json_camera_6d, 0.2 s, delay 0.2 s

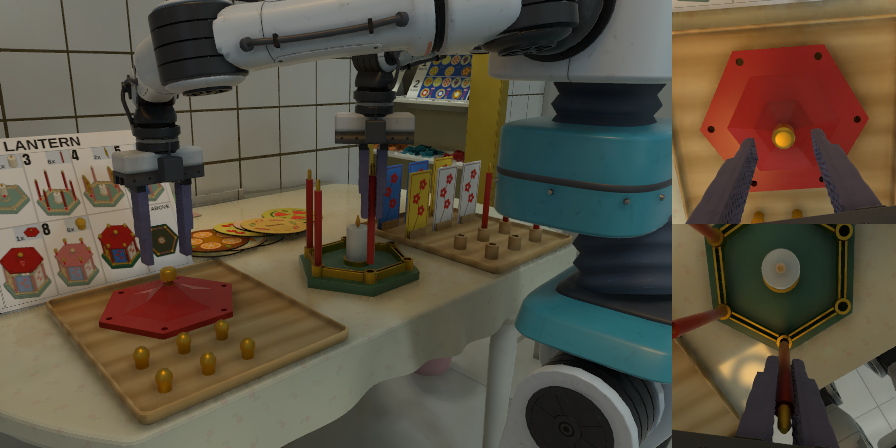R 62 -23 924, -1 96 28, 100 0 1, 13. L -274 45 862, -1 96 28, 70 -19 69, 56. Base. Camera 391, 1 -96 -28
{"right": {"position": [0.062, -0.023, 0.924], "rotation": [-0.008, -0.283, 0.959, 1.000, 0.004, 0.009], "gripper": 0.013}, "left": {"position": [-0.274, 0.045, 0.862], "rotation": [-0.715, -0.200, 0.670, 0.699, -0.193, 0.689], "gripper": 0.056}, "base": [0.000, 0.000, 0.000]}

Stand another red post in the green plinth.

{"right": {"position": [0.063, -0.008, 0.929], "rotation": [-0.009, -0.282, 0.959, 1.000, 0.000, 0.010], "gripper": 0.000}, "left": {"position": [-0.274, 0.045, 0.862], "rotation": [-0.715, -0.200, 0.669, 0.699, -0.193, 0.689], "gripper": 0.056}, "base": [0.000, 0.000, 0.000]}
